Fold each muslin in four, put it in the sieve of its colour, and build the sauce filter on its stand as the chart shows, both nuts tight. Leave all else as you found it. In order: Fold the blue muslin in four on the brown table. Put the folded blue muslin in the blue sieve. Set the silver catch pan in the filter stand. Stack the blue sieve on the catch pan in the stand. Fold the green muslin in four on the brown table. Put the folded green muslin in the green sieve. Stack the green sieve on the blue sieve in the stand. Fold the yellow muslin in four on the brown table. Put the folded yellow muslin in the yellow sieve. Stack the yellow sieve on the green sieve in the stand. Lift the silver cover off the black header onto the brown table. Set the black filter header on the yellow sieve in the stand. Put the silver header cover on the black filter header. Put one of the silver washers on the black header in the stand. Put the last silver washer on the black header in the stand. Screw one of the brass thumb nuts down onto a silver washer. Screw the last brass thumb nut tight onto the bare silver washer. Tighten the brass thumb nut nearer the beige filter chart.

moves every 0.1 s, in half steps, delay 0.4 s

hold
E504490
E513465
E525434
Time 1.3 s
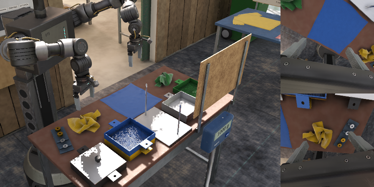C534 R432711542500600500458500409110e383628509 L492703636500600500458500409110e479622695

E533411
E534409
E526430
hold
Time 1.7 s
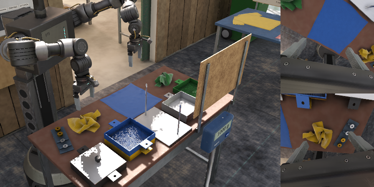C534 R432711542500600500458500409110e383628509 L492703636500600500458500409110e479622695

hold
hold
hold
hold
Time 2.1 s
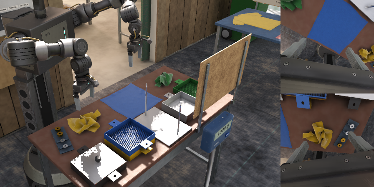C534 R432711542500600500458500409110e383628509 L492703636500600500458500409110e479622695

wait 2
E508502
E530508
E561516
E596525
E625532
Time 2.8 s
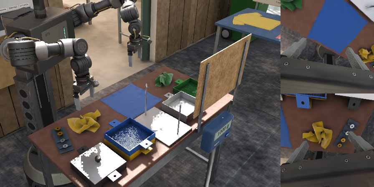C534 R432711542500600500458500409110e383628509 L492703636500600500458500409110e479622695

E645537
E654539
E651539
E636535
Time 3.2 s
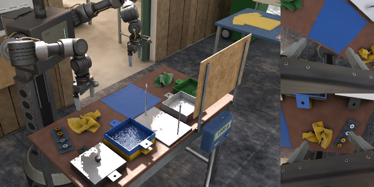C534 R432711542500600500458500409110e383628509 L492703636500600500458500409110e479622695

E610528
E574519
hold
hold
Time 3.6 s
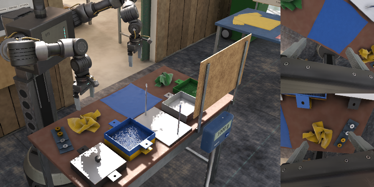C534 R432711542500600500458500409110e383628509 L492703636500600500458500409110e479622695

hold
hold
hold
hold
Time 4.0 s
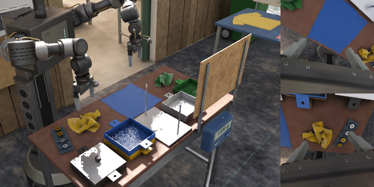C534 R432711542500600500458500409110e383628509 L492703636500600500458500409110e479622695

hold
E494501
E474504
E444509
E410515
E379520
E357523
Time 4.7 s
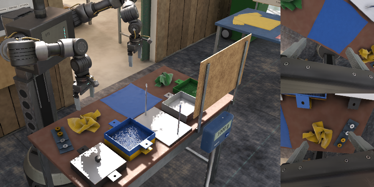C534 R432711542500600500458500409110e383628509 L492703636500600500458500409110e479622695

E344525
E343525
E353523
E373520
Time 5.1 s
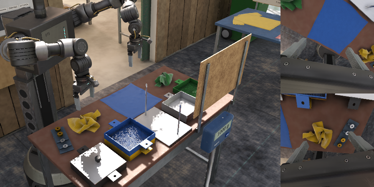C534 R432711542500600500458500409110e383628509 L492703636500600500458500409110e479622695

E403516
E438510
hold
hold
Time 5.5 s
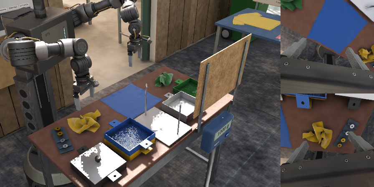C534 R432711542500600500458500409110e383628509 L492703636500600500458500409110e479622695

hold
hold
hold
hold
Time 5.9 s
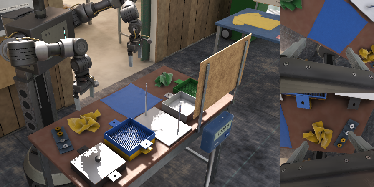C534 R432711542500600500458500409110e383628509 L492703636500600500458500409110e479622695

hold
R500494500e500494500 L500494500e500494500
R500480500e500480500 L500480500e500480500
R500462500e500464500 L500462500e500464500
R498448501e498452501 L498448501e498452501
R498444501e498450501 L498444501e498450501
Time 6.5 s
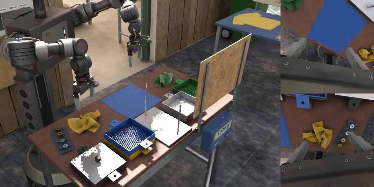C534 R432711542500600500458500409110e383628509 L492703636500600500458500409110e479622695

R498446501e498450501 L500446500e498450501
R500450500e500452500 L500452500e500452500
R500454500e500452500 L500454500e500452500
R500454500e500454500 L500454500e500454500
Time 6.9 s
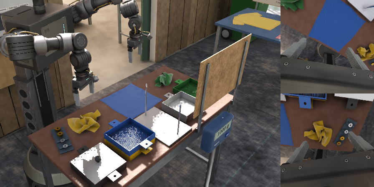C534 R432703542500600500458500409110e383622509 L492695636500600500458500409110e479616695

R500456500e500456500 L500456500e500456500
R500460500e502458499 L500460500e500458500
R500470500e504462498 L500470500e504464500
R500484500 L500486500
